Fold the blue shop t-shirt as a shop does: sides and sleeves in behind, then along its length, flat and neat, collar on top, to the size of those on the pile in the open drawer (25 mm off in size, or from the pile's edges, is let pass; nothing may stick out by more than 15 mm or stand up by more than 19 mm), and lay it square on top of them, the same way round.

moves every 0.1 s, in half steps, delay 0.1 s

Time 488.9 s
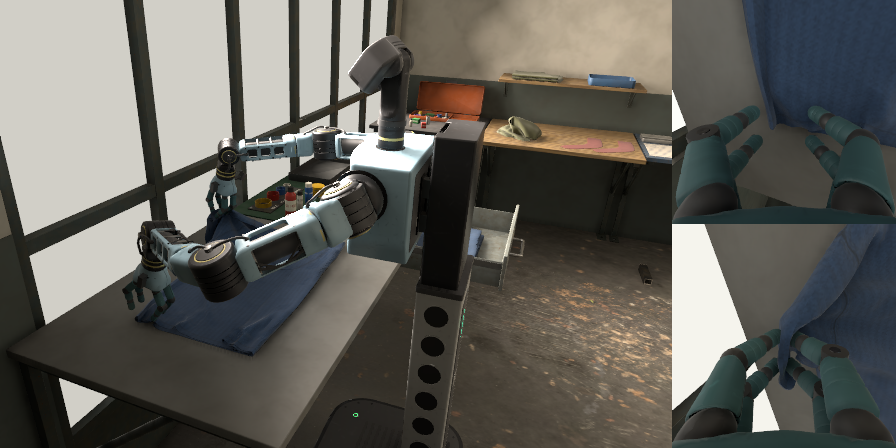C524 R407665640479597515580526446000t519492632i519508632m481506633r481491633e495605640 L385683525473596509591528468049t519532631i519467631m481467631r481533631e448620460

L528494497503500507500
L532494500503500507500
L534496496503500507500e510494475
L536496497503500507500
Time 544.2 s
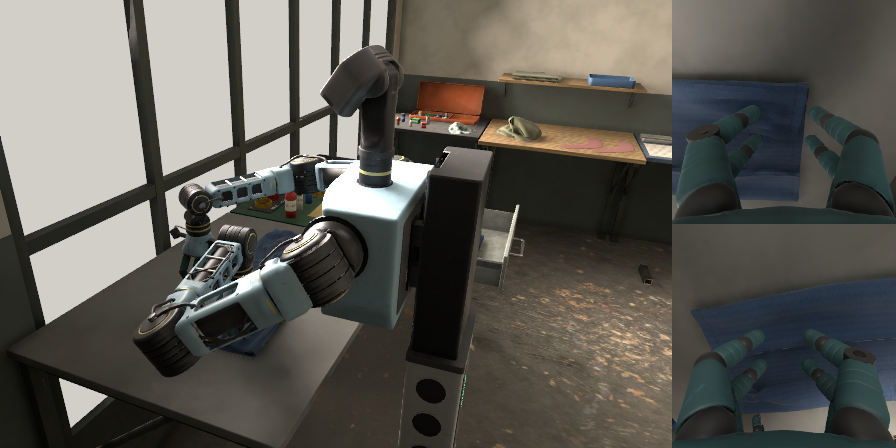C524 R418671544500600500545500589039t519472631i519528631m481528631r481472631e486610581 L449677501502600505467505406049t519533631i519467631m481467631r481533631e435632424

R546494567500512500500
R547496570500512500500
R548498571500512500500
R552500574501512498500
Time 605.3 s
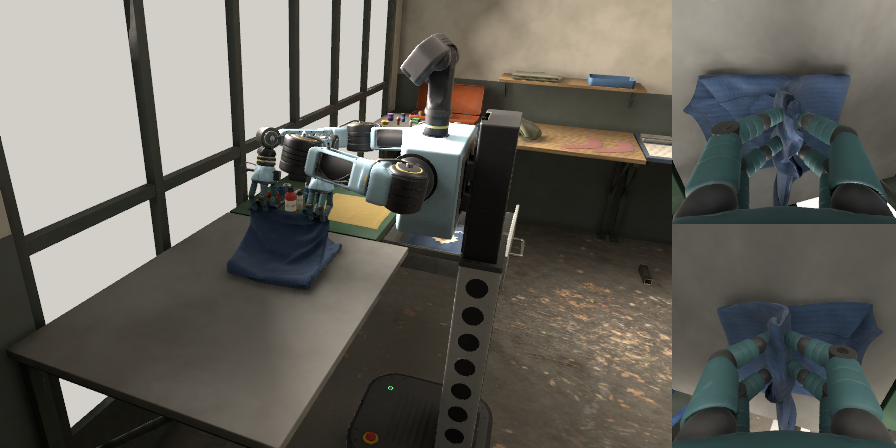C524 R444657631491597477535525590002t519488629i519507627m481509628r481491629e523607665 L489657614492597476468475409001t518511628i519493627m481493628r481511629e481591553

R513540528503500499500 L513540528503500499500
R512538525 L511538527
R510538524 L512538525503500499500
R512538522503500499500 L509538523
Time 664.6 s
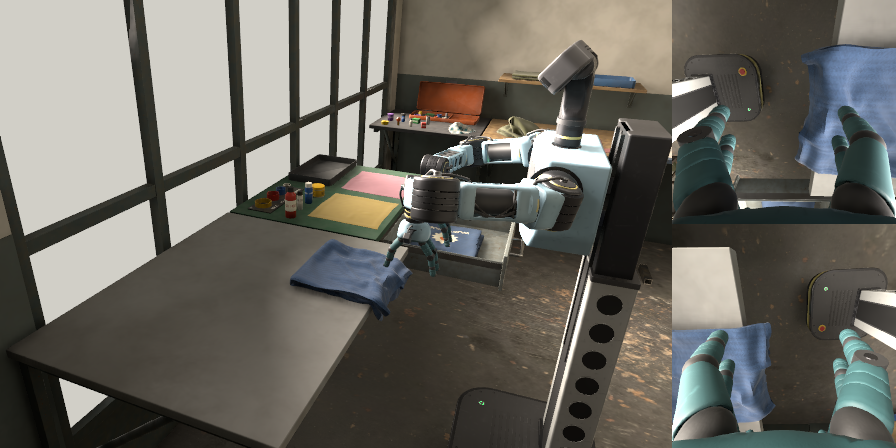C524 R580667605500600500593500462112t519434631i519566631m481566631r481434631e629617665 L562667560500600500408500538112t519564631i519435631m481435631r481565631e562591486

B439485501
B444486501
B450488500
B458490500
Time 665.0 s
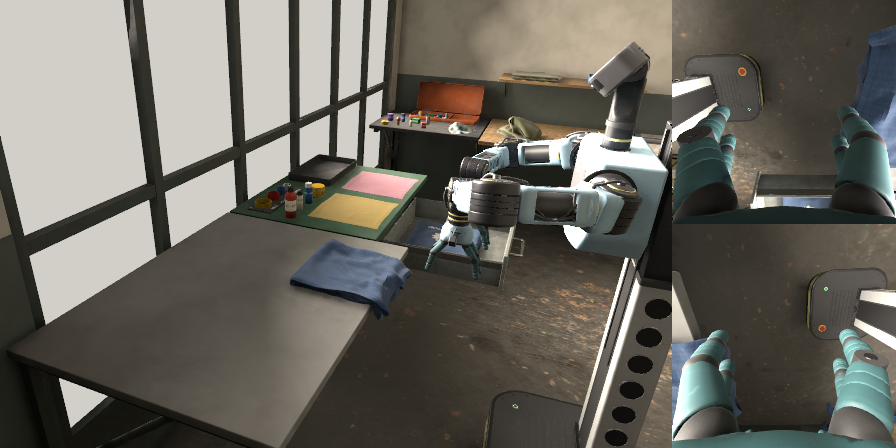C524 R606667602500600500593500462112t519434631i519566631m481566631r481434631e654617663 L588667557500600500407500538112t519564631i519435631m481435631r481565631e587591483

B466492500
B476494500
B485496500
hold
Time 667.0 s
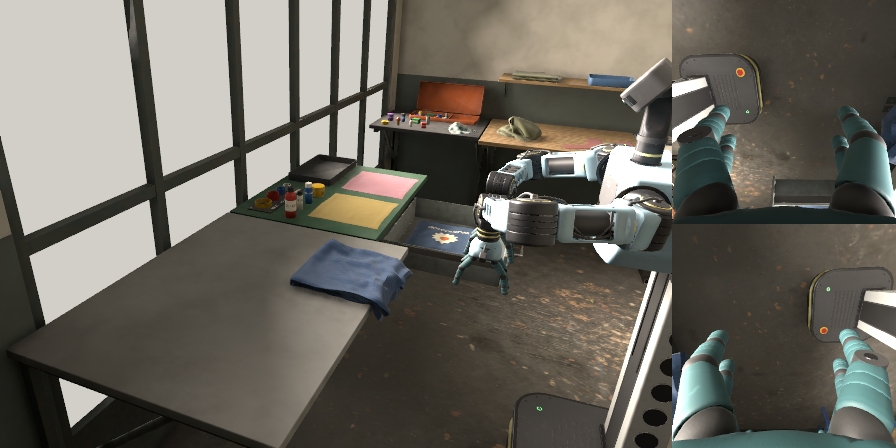C524 R620679600500600500593500462112t519434631i519566631m481566631r481434631e666629661 L602679555500600500407500538112t519564631i519435631m481435631r481565631e599603482

R503552499e500554500 L503552499e499554502
R500552500e498554499 L501552498e500552500
R500552500e498554499 L500552500e500554500
R501546498e497552501 L500546500e500552500
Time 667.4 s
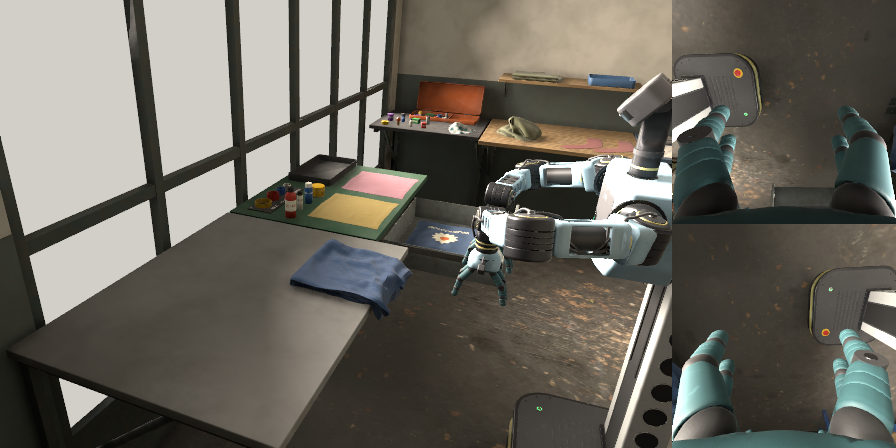C524 R620687600500600500593500462112t519434631i519566631m481566631r481434631e666637661 L602687555500600500407500538112t519564631i519435631m481435631r481565631e599612482

R503534499e497542501 L502532501e501542498
R503518499
L503506499
hold
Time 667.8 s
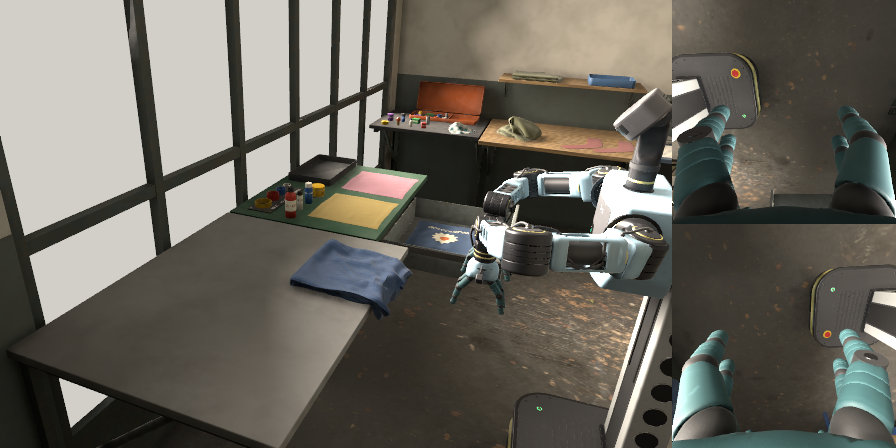C524 R620692600500600500593500462112t519434631i519566631m481566631r481434631e665642661 L602692555500600500407500538112t519564631i519435631m481435631r481565631e599617482

hold
hold
R496500499502500504500 L495502497502500504500t500502500i500499500m500499500r500501500
R489500498503500509500 L489502498503500509500
R483502496505500513500 L483502496505500513500i500499500r500501500
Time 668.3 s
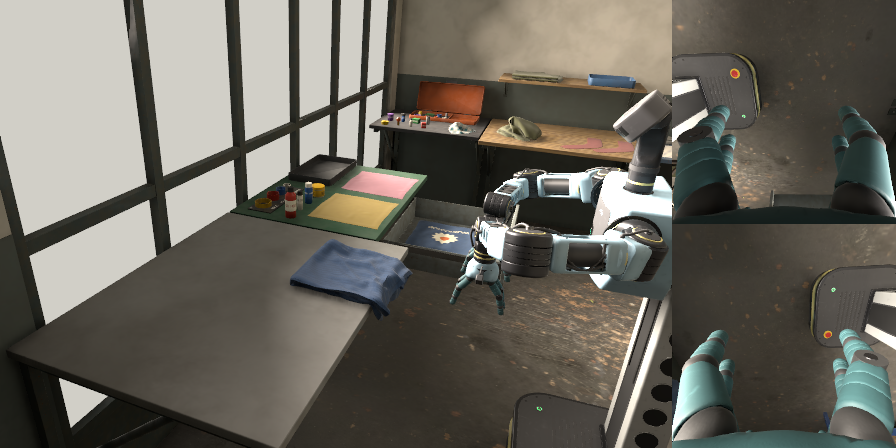C524 R619692600498600501593502462112t519434631i519566631m481566631r481434631e665642661 L601693555498600500407498538112t519566631i519435631m481434631r481566631e599617481

R479502495508500517500 L479502495508500517500
R476502493508500520500 L476502493508500520500
R473502494509500523500 L473502494509500523500
R471504493509500523500 L471504493509500523500
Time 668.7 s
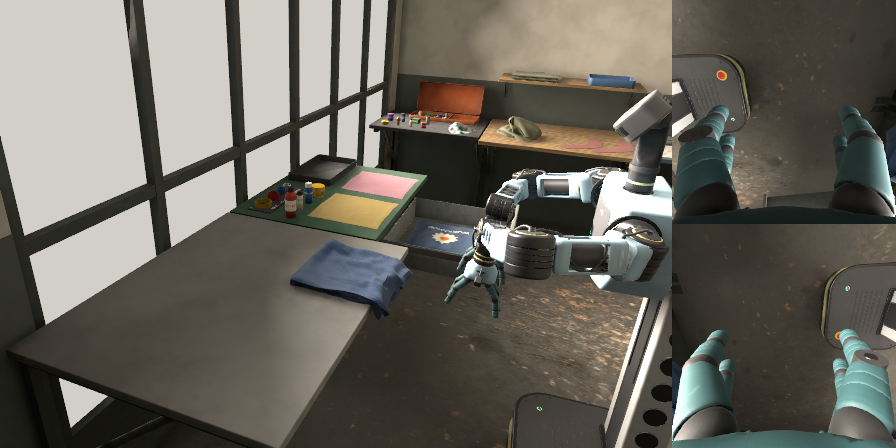C524 R615693600488599505592513463112t519434631i519566631m481566631r481434631e664642660 L597693554489599504408488538112t519566631i519434631m481434631r481566631e600617479

R468504493509500526500 L470504494510500524500
R468504493511500527500 L468504493511500527500
R466504494510500528500 L466504494513500528500
R464504493511500529500 L464504493511500529500
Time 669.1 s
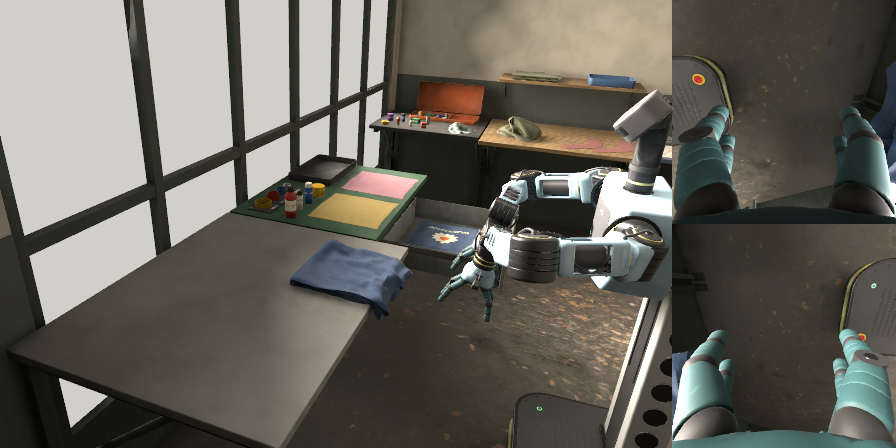C524 R609694599475596511589527464112t519434631i519566631m481566631r481434631e662642659 L591694554475596510411473536112t519566631i519434631m481434631r481566631e601617475

R462506491511500529500 L462506491511500529500
R461506490512500532500 L460504492512500532500
R460506492512500532500 L460506492514500533500
R460504492514500533500 L460506492514500533500
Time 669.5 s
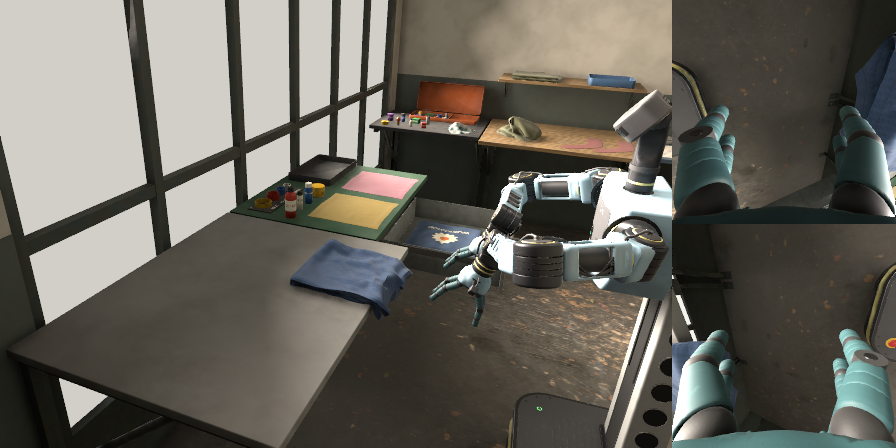C524 R603694598460590517583544466112t519434631i519566631m481566631r481434631e660643656 L584695552459590516417456534112t519566631i519434631m481434631r481566631e602619472

R460506492514500533500 L460506492514500533500
R458506491513498535500 L458506491514500533500
R458506491513498535500 L457506493514500533500
R458506491514498533500 L458506491514500533500e506518485
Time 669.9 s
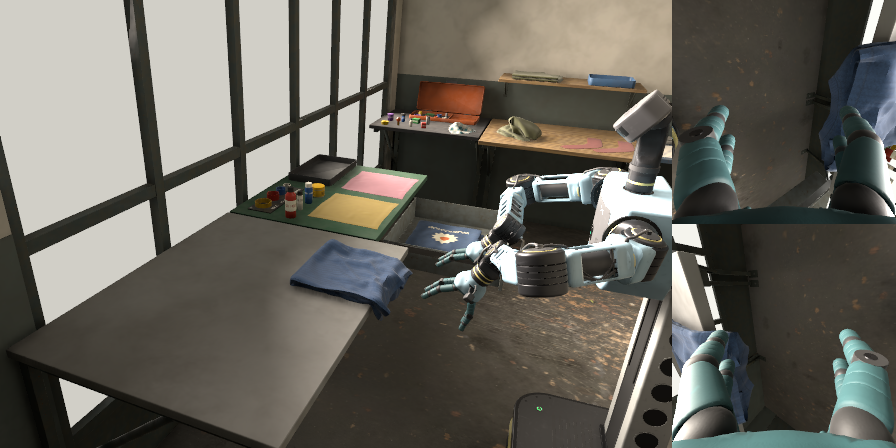C524 R595695596444580523574560470112t519434631i519566631m481566631r481434631e657645653 L577695551444580523426440530112t519566631i519434631m481434631r481566631e603622469

R458506494514500533500 L458506491514500533500
R460506492512500532500e480498477 L460506492514500533500
R461506493512500532500e474486475 L460506492512500532500
R462506491510500531500e465470469 L461506493513500531500
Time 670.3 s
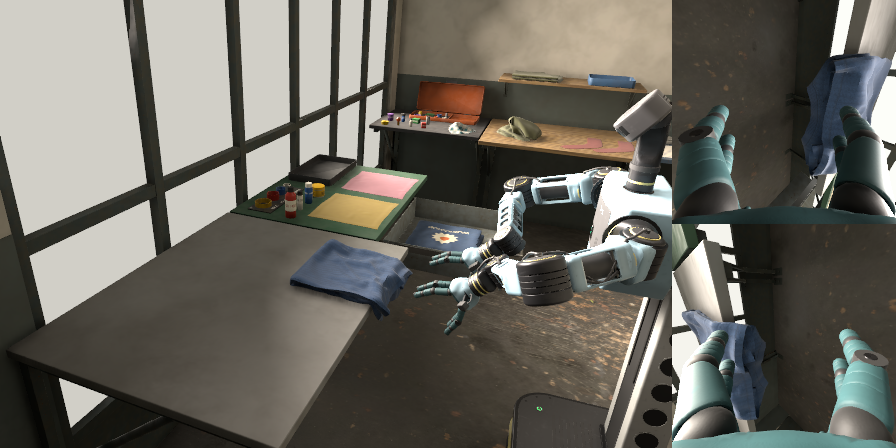C524 R588696595431567528562574475112t519434631i519566631m481566631r481434631e654645649 L570696550431567528438426525112t519566631i519434631m481434631r481566631e604625467

R461506493511500529500e459452465 L461506493511500529500
R463504494511500529500e453438456 L464506493511500529500
R465504495511500527500e453434449 L466506494510502528500
R469504496510500524500e455440441 L468506493511500527500
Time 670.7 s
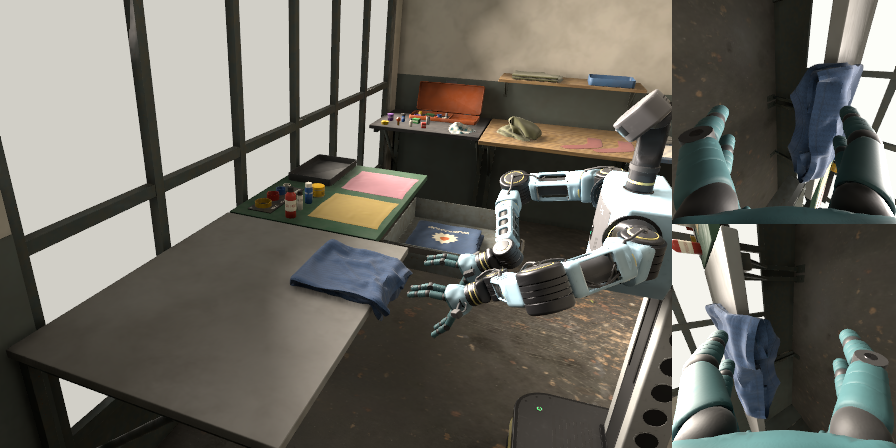C524 R582697594422553532549585480112t519434631i519566631m481566631r481434631e647637643 L563697549422554532450416520112t519566631i519434631m481434631r481566631e605629466

R471504497509500523500e460446437 L470504494510500524500
R472504498509500523500e467456439 L472504495509500523500
R472502498508500520500e473470440 L475502498508500520500
R475502498508500517500e480482451 L478502497507500519500
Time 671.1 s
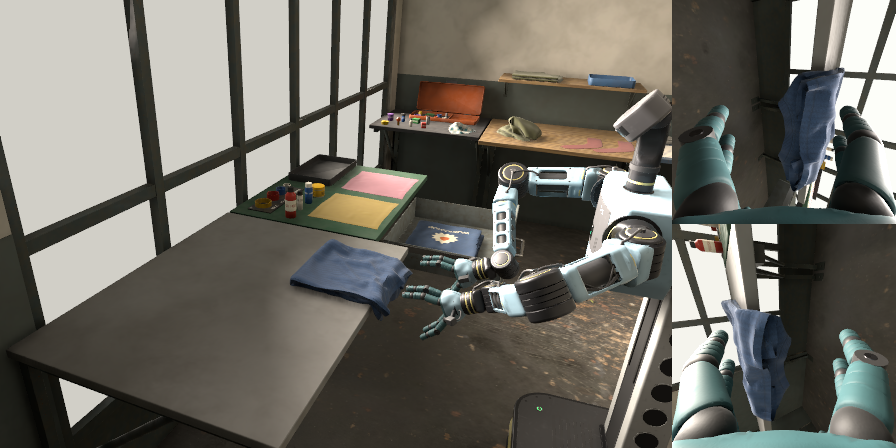C524 R577698594416541534538591484112t519434631i519566631m481566631r481434631e642630634 L558698548416542534461409516112t519566631i519434631m481434631r481566631e605633466

R481500497506500516500e484490456 L481502497506500516500
R487500498e490492472
L494500498503500507500
hold
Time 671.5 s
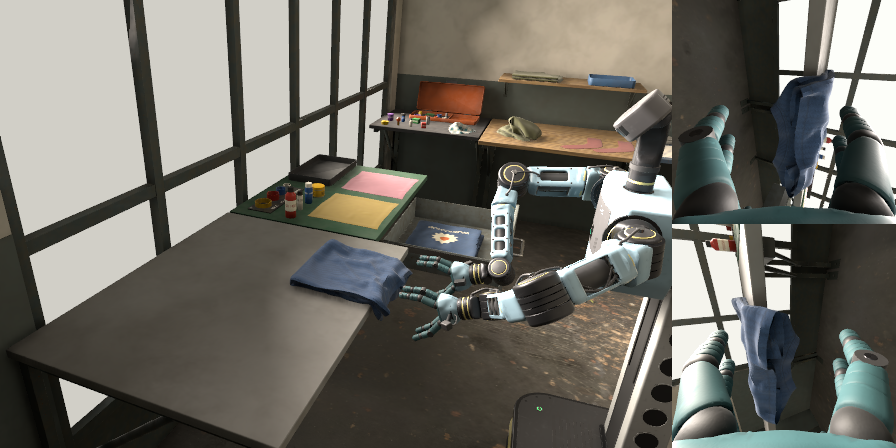C524 R574698593413534535532594487112t519434631i519566631m481566631r481434631e640628628 L556698548413535535468406513112t519566631i519434631m481434631r481566631e605634466

hold
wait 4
R502500504
hold
L502498504
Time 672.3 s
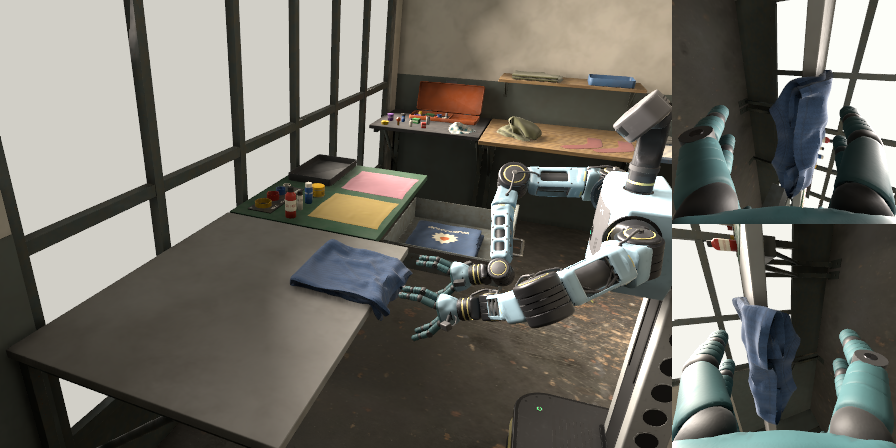C524 R574698594413534535532594487112t519434631i519566631m481566631r481434631e640628628 L555698548413534535468406513112t519566631i519434631m481434631r481566631e605635466

hold
L502498501
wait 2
R499500502501500503500e497496491 L499500502501500503500
R495502504503500507500e495498482 L493502503503500507500
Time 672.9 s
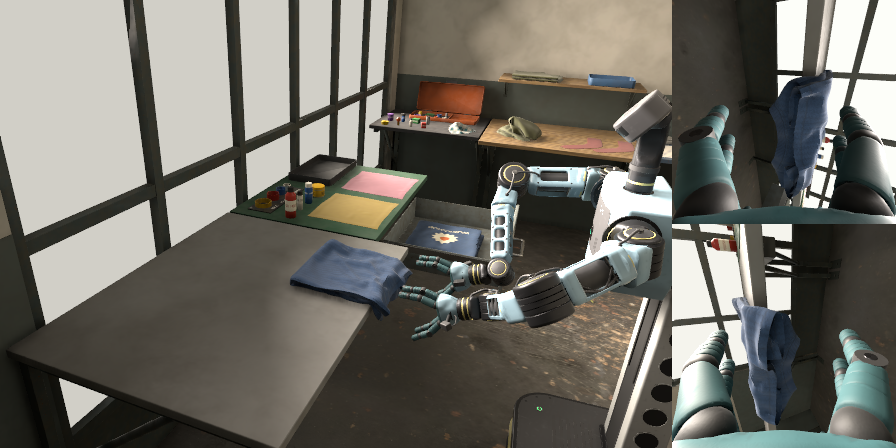C524 R574698594413534535532594487112t519434631i519566631m481566631r481434631e640628628 L555698548413534535468406513112t519566631i519434631m481434631r481566631e605635466

R488506507504500508500e494498477 L489506505504500508500
R486506507503500509500e494500474 L484506506505500511500
R484508509503500509500e493502471 L483508508505502511500
R483508510505500511500e495500472 L480508508504502512500
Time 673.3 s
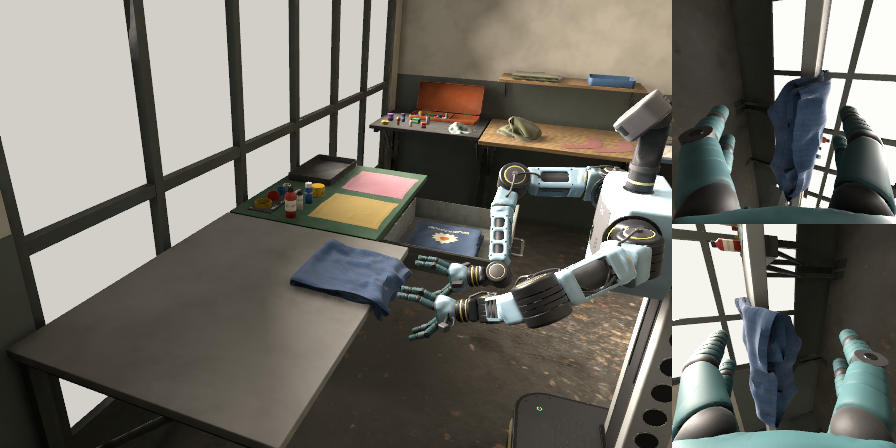C524 R572699595412530536528595489112t519434631i519566631m481566631r481434631e639627624 L553699549412530536472405511112t519566631i519434631m481434631r481566631e604637468

R479508513505500511500e494502469 L477508509504500512500
R477508513505500511500e494508469 L476508510504500512500
R474508514505500511500e496510473 L473506511503500509500
R471504514503500509500e497508479 L471504511503500509500
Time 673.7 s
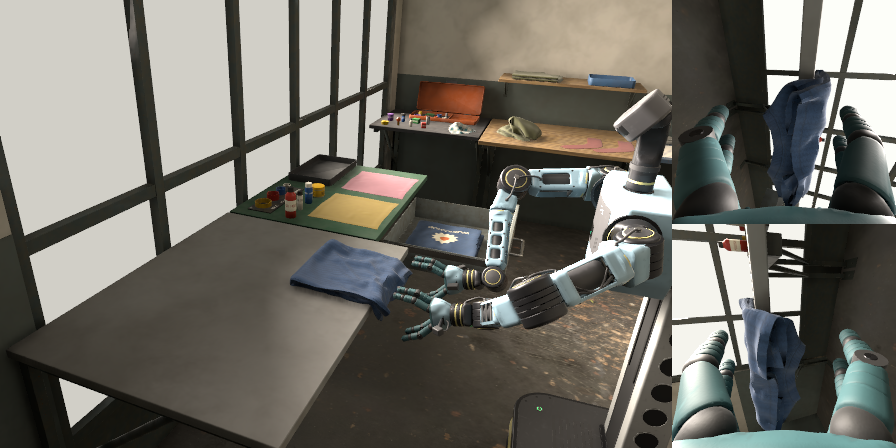C524 R568700596410524537522597491112t519434631i519566631m481566631r481434631e638628620 L549700550410523537479403509112t519566631i519434631m481434631r481566631e603639471

R469502513502500508500e498510482 L468504512503500507500
R468502515e499508487 L465504513
R464500517 L464500514
R462500518 L463498516
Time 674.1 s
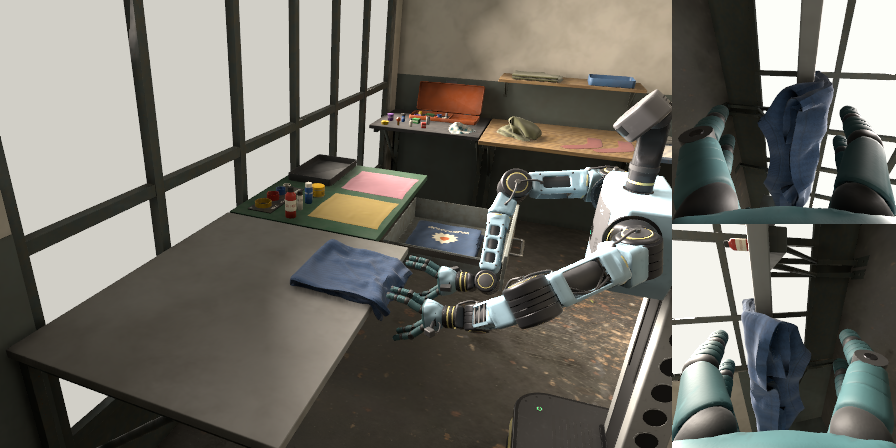C524 R563701598409520537518598493112t519434631i519566631m481566631r481434631e637629617 L544701552409519537482402507112t519566631i519434631m481434631r481566631e603640475

R459500518 L460498519
R459498518 L458498520
R459498518 L459498518
R462498518 L462498518
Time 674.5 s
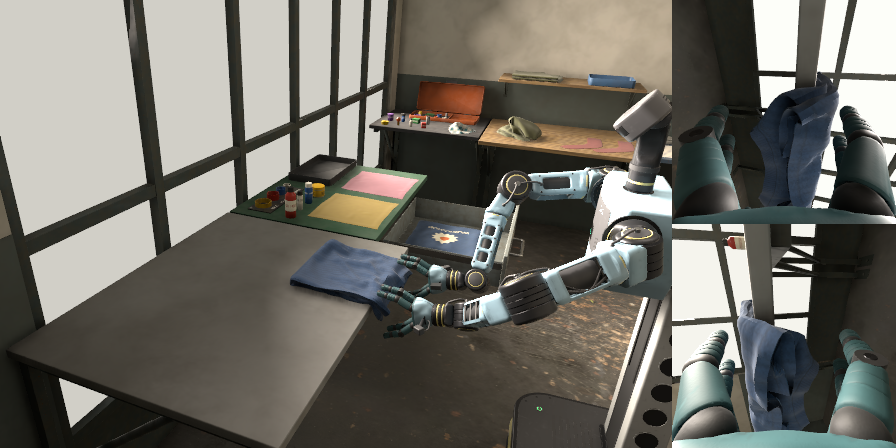C524 R556701601409519537518598492112t519434631i519566631m481566631r481434631e638631617 L537701555409519537482402507112t519566631i519434631m481434631r481566631e601641478

R464498517 L463498516
R467498516 L466496515502500501500
R469496513 L469496513
R472496513 L472496513
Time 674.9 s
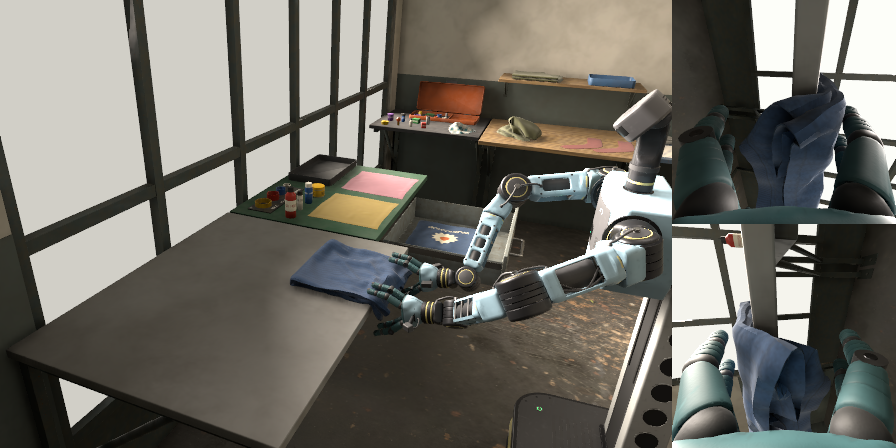C524 R550701604409519537518598492112t519434631i519566631m481566631r481434631e638633617 L531701557409519537482402507112t519566631i519434631m481434631r481566631e601641481

R476496510 L476496510
R479496510 L479496510
R483496508 L482496509
R486496507 L484496509
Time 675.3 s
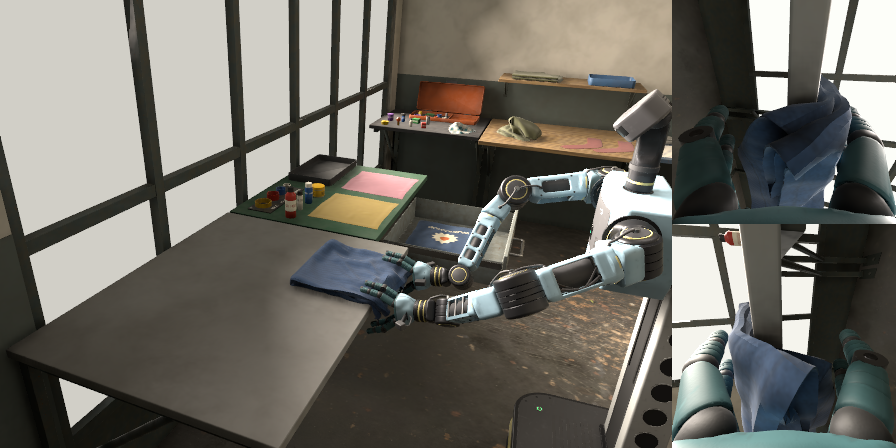C524 R546701605409519537518598493112t519434631i519566631m481566631r481434631e638634616 L527701559409519537482402507112t519566631i519434631m481434631r481566631e600642484

hold
R497498505
hold
R501498503502500501500
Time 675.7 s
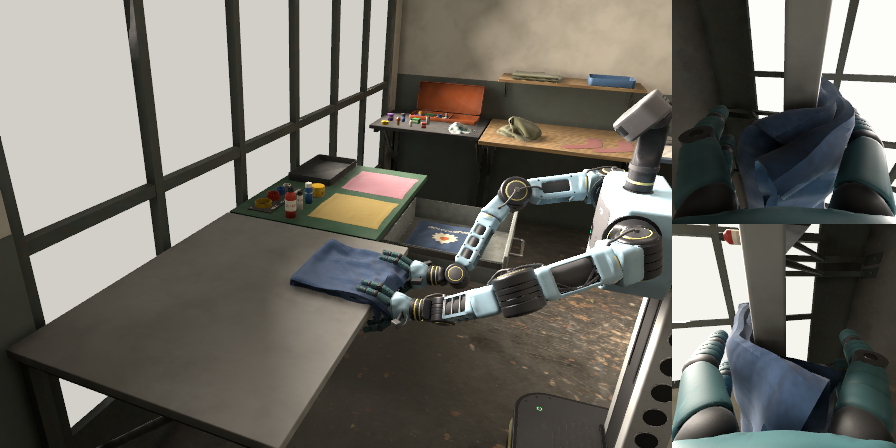C524 R544701606409519537518598492112t519434631i519566631m481566631r481434631e638635616 L525701559409519537482402507112t519566631i519434631m481434631r481566631e600642485

hold
hold
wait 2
R504496501t500503501i500496501m500496501r500504501 L504496501497500501500t500496501i500506502m500505502r500495502e496496509
R506492499t500509503i500486504m500487504r500514504 L504494501t500488503i500518505m500518505r500482505
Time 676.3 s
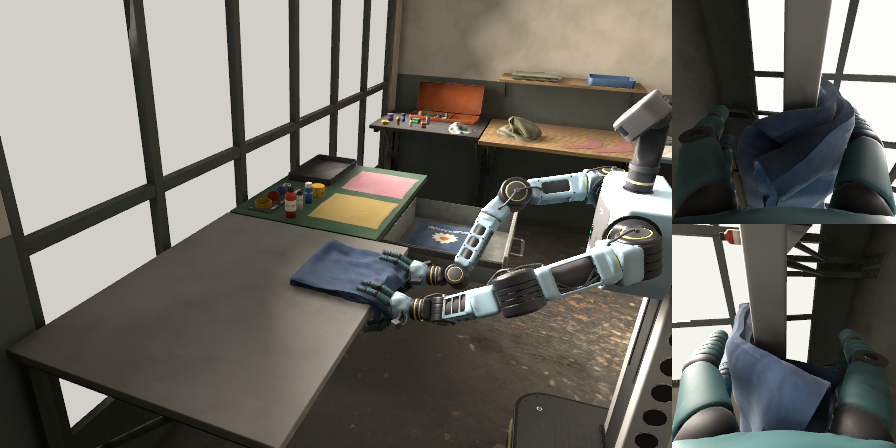C524 R544701606409519537518598493112t519434631i519566631m481566631r481434631e638635616 L525701559409519537482402507112t519566631i519434631m481434631r481566631e600642485

R506490499t500504501i500496502m500496501r500504502 L506492499t500476505i500536505m500536505r500464505
R506490499t500511503i500483504m500483504r500517504 L506490499t500466502i500553498m500553498r500447498
R508490498t500500498i500502497m500502497r500498497 L507490497t500471499i500546493m500546493r500454493
R508492498r500496497e500488500 L509494497t500478495i500533488m500533488r500460488
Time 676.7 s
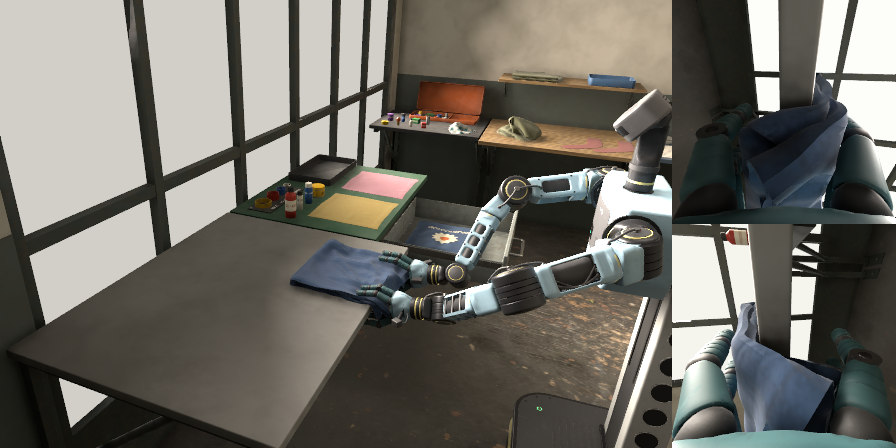C524 R544699606409519537517598493094t519443634i519554635m481554635r481446635e638633616 L525699560409518537483402507045t519537636i519476635m481476636r481537636e600640485

R507492500t500497497i500505496m500506496r500494496e498488499 L511502495t500474489i500521485m500521484r500460481
R507492497t500502499i500499498m500500498r500500498 L512502496t500468488i500527483m500527483r500453478
R509488497t500504500i500496500m500496500r500503500 L519500493t500481495i500514493m500514493r500467489
R512488496t500505500i500495500m500495500r500505500 L522500493t500490498i500502498m500502498r500483495
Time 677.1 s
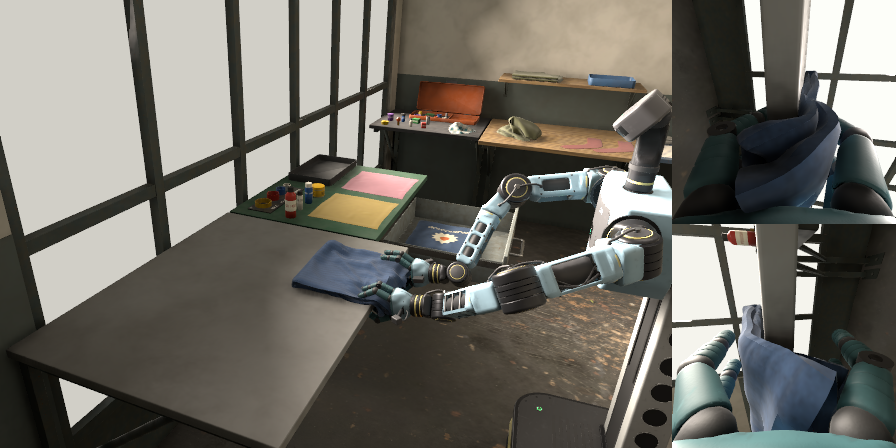C524 R545698606409519537518598493098t519442631i519557631m481558631r481442631e637631617 L525697560409518537484402507027t519528632i519485631m481485631r481529633e600640484

R513488495t500505500i500495500m500495500r500505500 L526498491t500511499i500477500m500477500r500509498
R515488496t500505500i500495500m500495500 L526498491t500500499i500488500m500488500r500498498
R516490494t500505500i500495500m500495500r500504500 L520496492t500511499i500479500m500479500r500509498
R515492496t500505500i500495500m500495500r500504500 L516492494t500505499i500492499m500492499r500504498
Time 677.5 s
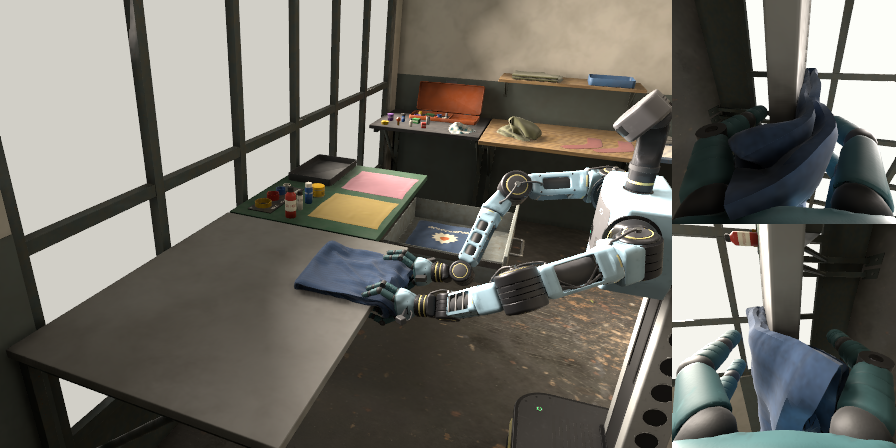C524 R547697605409519537518598493087t519449631i519551631m481552631r481447631e637629617 L528697558409519537483402507045t519532631i519471631m481471631r481533632e600639481

R515492496t500505500i500495500m500495500r500504500 L518490495t500517499i500485500m500485500r500515498
R515490496t500505500i500495500m500495500r500504500 L518490495t500506500i500494500m500494500r500507499
R518490495t500504500i500495500m500495500r500504500 L516490494i500495500m500495500r500504500
R518490495t500505500i500495500m500495500r500504500 L516490494t500499501i500500499m500500499r500498501
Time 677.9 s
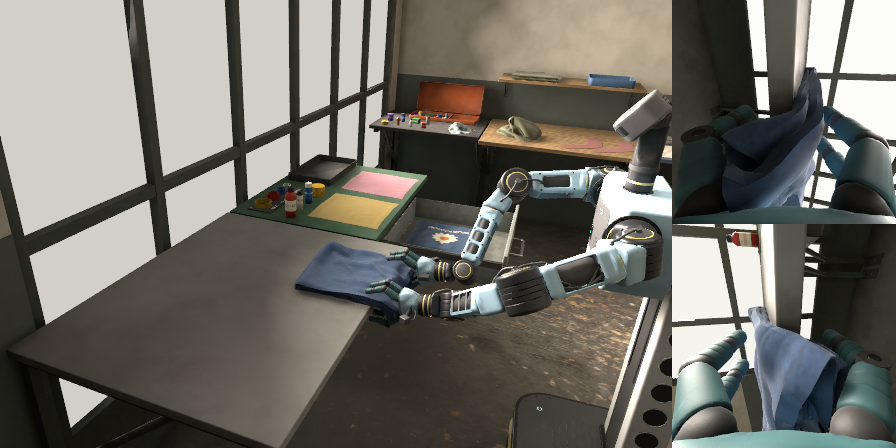C524 R549696604409519537518598493075t519455631i519546631m481547631r481452631e637628618 L531696557409519537482402508071t519545631i519458631m481458631r481544630e600638479

R518492495i500495500m500495500r500504500 L516490494t500495500i500508499m500508499r500490500
R518492495t500505500i500495500m500495500r500505500 L518490495i500504500m500504500r500495500
R518492495i500496500m500495500r500505500 L518492495t500495500r500497500
R516492494i500497500r500505500 L518492495t500494500i500509500m500509500r500491500
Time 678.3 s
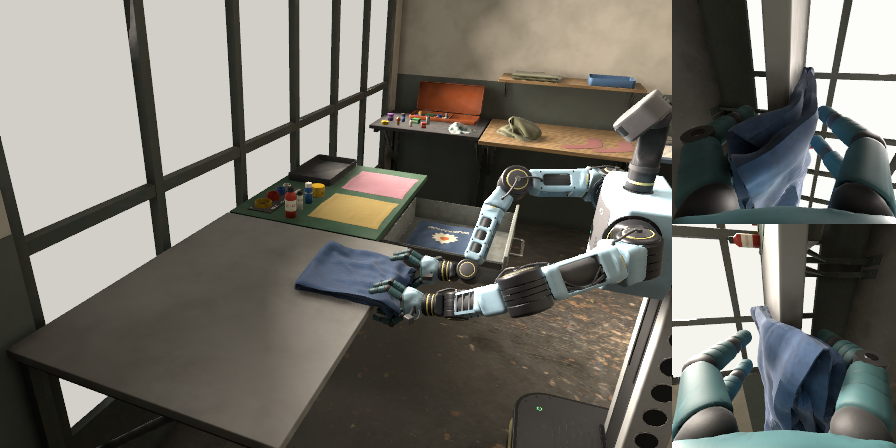C524 R552694603409519537518598493064t519460631i519540631m481541631r481457631e637626619 L533694556409519537482402508062t519540631i519462631m481462631r481538631e601637477

R512494496r500505500 Lt500499500i500500501m500500501r500500501
Rt500505500i500493500m500493500r500506500 Li500498500m500498500r500502500
Rt500501500i500499500m500499500r500502500 Li500496500m500496500
Rt500499500i500501500
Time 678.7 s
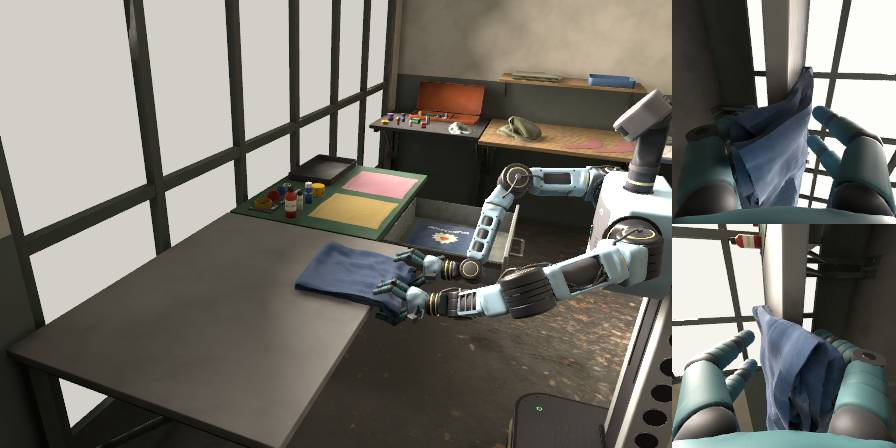C524 R553694602409519537518598493056t519464631i519536631m481536631r481462631e637625619 L534694556409519537482402508059t519538631i519463631m481463631r481537631e601637476

Rt500498500
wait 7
R506496499498500499500t500502500i500498500m500498500r500502500 L506494499501498498500t500498500i500502500m500502500r500498500
R508494498t500505499i500493499m500493499r500507499 L509492497t500495499i500508499m500508499r500492499
R511492498497498498500t500504500i500496500m500496500r500504500 L512490496t500496500i500504500m500504500r500496500
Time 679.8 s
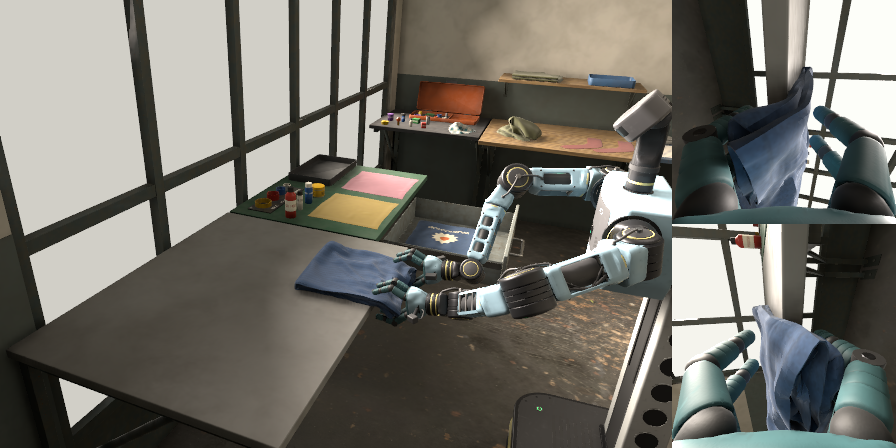C524 R554694602409519537518598493058t519463631i519537631m481537631r481463631e637625619 L535694555409519537482402507058t519537631i519463631m481463631r481537631e601637476

R511492498t500508499i500488498m500488498r500512498 L512492496499500497500t500491499i500513498m500513498r500487498
R508492498t500503500i500497500m500498500r500502500 L511492498t500497500i500502500m500502500r500498500
R508492498498500499500t500507499i500489498m500489498r500511498 L511492498t500493500i500510499m500510499r500490499
R508492498t500500501i500500501m500500501r500500501 L511492498498500499500t500500501i500500501m500500501r500501501
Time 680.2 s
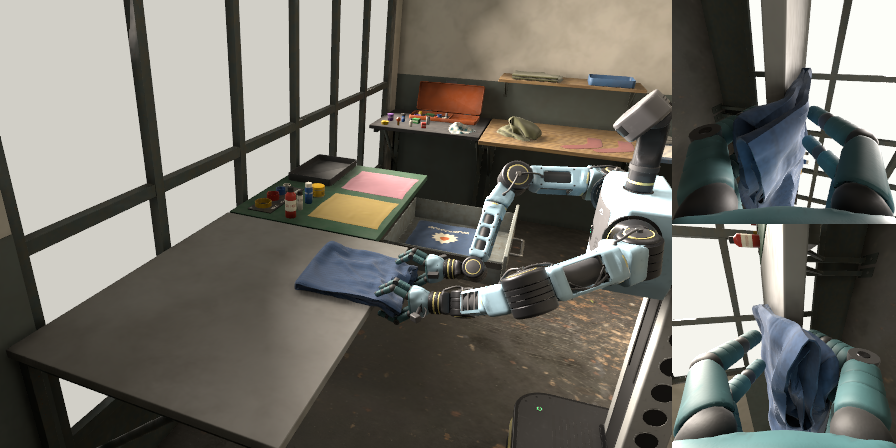C524 R555693602409520536519598492043t519470630i519529630m481529630r481471630e638623620 L536693555409521537481402507043t519530630i519471630m481471630r481529630e602636475

R508492498499500497500t500506499i500492499m500491499r500509499 L509492497498500499500t500494500i500509499m500509499r500491499
R507492500t500501500i500501501m500501501r500499501 L508492498499500497500t500500501i500499501m500499501r500501501
R507492500499500497500t500505499i500492499m500493499r500508499 L508492498499500497500t500495499i500507499m500507499r500493499
R506492499t500502501i500500501m500501501r500499501 L508492498t500488497i500516495m500516495r500484496
